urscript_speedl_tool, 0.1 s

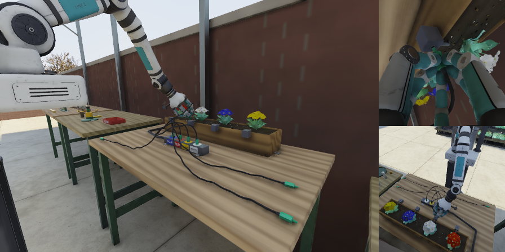R -5 165 1036, 61 76 20, 73 -65 21, 11, tips 0 -16 144, 13 -5 148, 8 10 145, -8 10 145, -13 -4 148. Base. Camera 1119, -1 22 97, 100 3 0

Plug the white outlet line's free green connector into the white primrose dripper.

speedl(in_tool([-0.007, -0.002, 0.030, 0.00, 0.00, 0.00]), a=5)
rq_move(255)
set_thumb([0.000, 0.000, 0.000])
set_index([0.000, 0.000, 0.000])
set_middle([0.000, 0.000, 0.000])
set_ring([0.000, 0.000, 0.000])
set_little([0.000, 0.000, 0.000])
set_base([0.000, 0.000, 0.00])
